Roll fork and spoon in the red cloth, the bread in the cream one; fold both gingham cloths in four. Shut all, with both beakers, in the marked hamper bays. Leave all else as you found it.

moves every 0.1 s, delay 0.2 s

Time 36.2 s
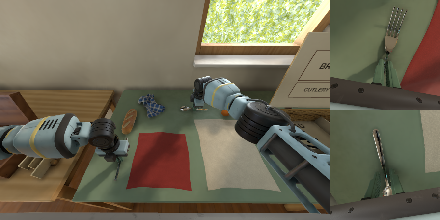C545 R549634388500598520500520402022e568566304 L450634304500600500600500500007e379563279 E500545

R499504499
R499504499
R499504500
R500500500
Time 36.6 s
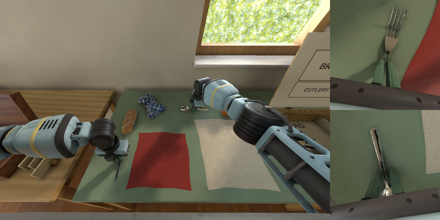C545 R548635388500598520500520402022e567567304 L450634304500600500600500500007e379563279 E500545

hold
hold
hold
hold
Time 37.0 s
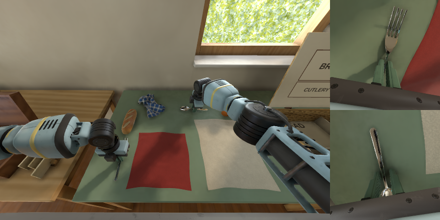C545 R548636388500598520500520402022e567567303 L450634304500600500600500500007e379563279 E500545

hold
R500501501501500500495
hold
R500501501500500500495
R500501501500500500495
R499501500500500500495
R500500500500500500497
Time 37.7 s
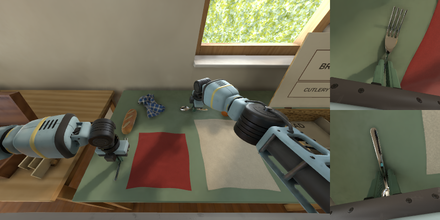C545 R548636388500598520500520402015e567567304 L450634304500600500600500500007e379563279 E500545

R500500500500500500497
hold
R500500500500500500497
hold
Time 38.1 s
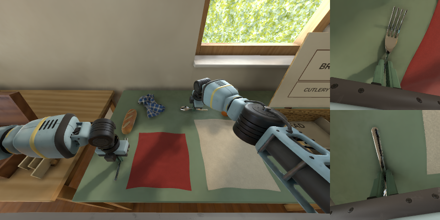C545 R548636388500598520500520402007e567567303 L450634304500600500600500500007e379563279 E500545

hold
R499492497 L499491499
R497483494 L498481498
R497474491 L497471497
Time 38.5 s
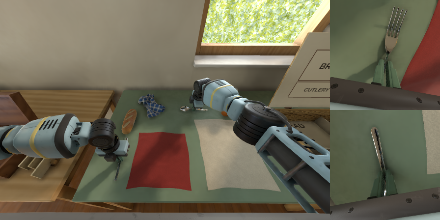C545 R548636388500598520500520402006e567567303 L450634304500600500600500500007e379563279 E500545

R495471487 L496468496500498499500
R491475482 L496477497500493500500
R487483478 L497490498500488500500
R484493474 L498496499500485500500
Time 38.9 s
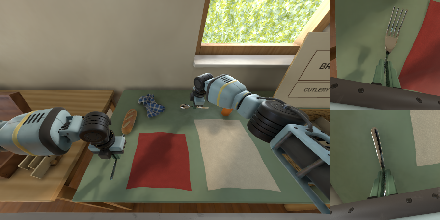C545 R547626384500598520500520402006e578563303 L449623303500600500600500501007e376559277 E500545

R482497470e517498496 L498497499500484500500
R481500468e514498497 L498497498500485500500
R481500469 L498497498500485500500
R481501469 L498497498500485500500
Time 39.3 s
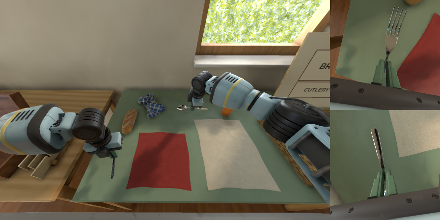C545 R540622373500598521500521402006e588562301 L448620302500600500598500522007e375558276 E500545

R481500470 L498496499500485500500
R481501469499500500500 L497496499500484500500
R481500469 L497496499500484500500e498496498
R480500468 L498497498500485500500e499496499
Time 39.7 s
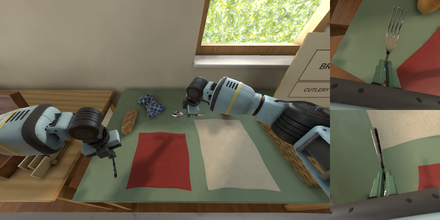C545 R532622360500598521500521402006e592562300 L447619301500600500590500543007e374558275 E500545

R480500468 L498497498500485500500
R481500469 L498497498500485500500
R481500470 L498496499500485500500
R481500470e493500502 L498497499500485500500
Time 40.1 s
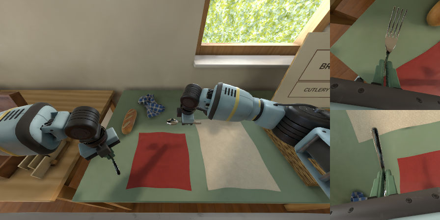C545 R524622346500598520500520402006e593563299 L446617301500600500578500563007e373556274 E500545

R481500469e492499503 L498497498500485500500
R481500469 L498496498500485500500
R481500469 L498496499500485500500
R480499469 L498496499500484500500
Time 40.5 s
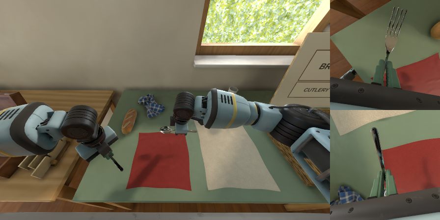C545 R516622333500598520500520402006e590564300 L445616300500600500562500579007e373556273 E500545

R481500469 L498497498500484500500
R481501469 L498497498500485500500
R481501469 L498496498500485500500
R481501470 L498496499500485500500
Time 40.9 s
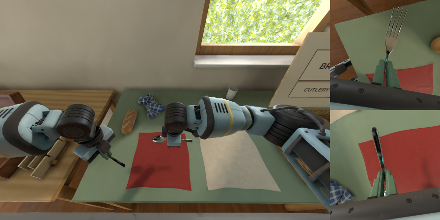C545 R507621319500598520500520402006e585566301 L444614299500600500541500591007e372556272 E500545

R481503471 L498497499500485500500e500497499
R485513474 L498497498500485501500
R488523478 L498496498500485500500
R491523484 L498497499500487500500
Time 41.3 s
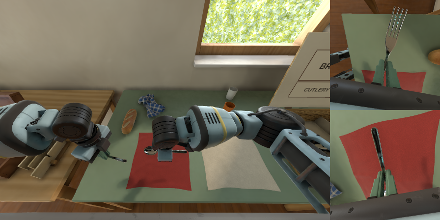C545 R499622306500598520500520402006e577569302 L443613299500600500520500598007e371556271 E500545

R493517489 L498498499500491500500
R496509494 L499499500500495500500
L500500500
hold
